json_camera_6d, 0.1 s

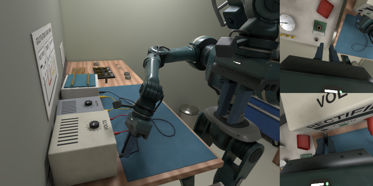R -44 189 558, -38 92 3, -31 -15 94, 12. L 182 43 361, -14 92 38, -34 -40 85, 20. Base. Camera 453, 5 -91 -41
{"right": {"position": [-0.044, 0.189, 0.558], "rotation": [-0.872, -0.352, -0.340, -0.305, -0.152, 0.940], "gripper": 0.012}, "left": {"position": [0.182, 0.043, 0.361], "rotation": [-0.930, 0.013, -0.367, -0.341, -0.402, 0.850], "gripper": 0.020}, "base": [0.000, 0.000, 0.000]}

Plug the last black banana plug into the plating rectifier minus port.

{"right": {"position": [-0.054, 0.189, 0.555], "rotation": [-0.868, -0.357, -0.344, -0.307, -0.158, 0.938], "gripper": 0.000}, "left": {"position": [0.181, 0.043, 0.361], "rotation": [-0.930, 0.013, -0.367, -0.341, -0.402, 0.850], "gripper": 0.020}, "base": [0.000, 0.000, 0.000]}
